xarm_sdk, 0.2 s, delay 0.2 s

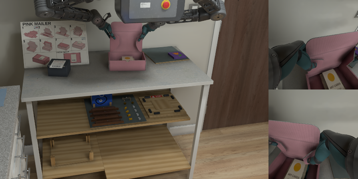R 384 -74 1076, 7 54 -84, 98 -20 -5, 38, tips 14 11 124, 21 64 126, 4 64 125, -12 65 122. L 416 89 1081, -14 -53 -84, -98 20 4, 2, tips 14 -33 123, 18 -50 125, 5 -51 124, -13 -59 120. Base. Camera -1503 495 1732, 85 -25 -47, -26 -96 4
right.set_servo_cartesian([384.3, -74.2, 1075.8, -176.5, -32.8, 76.3])
right.set_gripper_position(335)
right.move_thumb(13.5, 11.2, 124.5)
right.move_index(21.2, 64.0, 125.5)
right.move_middle(4.2, 64.1, 125.3)
right.move_ring(-12.5, 64.6, 121.8)
left.set_servo_cartesian([416.2, 88.7, 1080.9, 177.4, -33.2, -100.0])
left.set_gripper_position(21)
left.move_thumb(13.6, -33.0, 123.0)
left.move_index(18.2, -50.0, 124.6)
left.move_middle(4.8, -50.9, 123.8)
left.move_ring(-12.6, -59.0, 120.4)
base.move(0.0, 0.0, 0.0)

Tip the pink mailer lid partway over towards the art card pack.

right.set_servo_cartesian([384.3, -74.2, 1075.8, -176.5, -32.8, 76.2])
right.set_gripper_position(258)
right.move_thumb(15.5, 12.6, 124.6)
right.move_index(21.2, 54.9, 125.6)
right.move_middle(4.2, 56.0, 125.4)
right.move_ring(-12.5, 56.5, 121.8)
left.set_servo_cartesian([415.7, 89.0, 1079.8, 177.3, -33.1, -99.9])
left.set_gripper_position(0)
left.move_thumb(16.0, -50.3, 117.4)
left.move_index(19.8, -37.9, 119.7)
left.move_middle(4.7, -47.4, 122.3)
left.move_ring(-12.6, -57.7, 120.4)
base.move(0.1, -0.2, 0.0)
